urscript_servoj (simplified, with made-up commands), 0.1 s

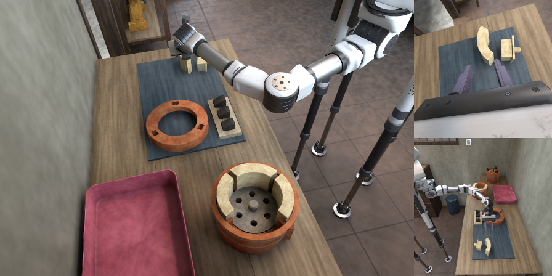R joints 8 82 82 85 74 60 36, 529 -572 151, -38 -59 -72, -84 54 0, 46. Torso joints 595. Base. Camera 1158 250 834, -43 -49 -76, -71 70 -5
servoj([0.1348, 1.4308, 1.4272, 1.4872, 1.2963, 1.0478, 0.6264])
rq_move(148)
set_torso([0.595])
set_base([0.000, 0.000, 0.0000])

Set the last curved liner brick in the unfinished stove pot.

servoj([0.2257, 1.4011, 1.4291, 1.4389, 1.3248, 0.9580, 0.5964])
